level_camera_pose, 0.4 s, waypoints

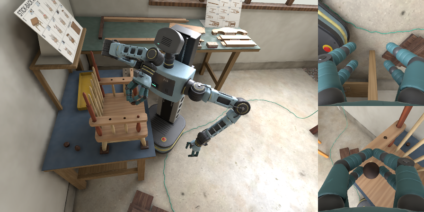R -75 560 487, -43 66 -62, -83 -1 56, 0, tips 19 -4 130, 19 9 130, -19 21 131, -19 -21 131. L 344 1151 504, -20 98 -4, 18 0 -98, 50, tips 19 33 131, 19 -33 131, -19 -33 131, -19 33 131. Base. Camera 1595, 7 77 63, 100 -9 0
R481640372457566438417499556000t500500500i500500500m500500500r500500500 L586788376480598496518500402050t500500500i500500500m500500500r500500500 B500500500

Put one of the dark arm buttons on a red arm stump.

R487646360441564451436500577000t500502499i500497499m500495499r500505499 L586788376480598496518500402049
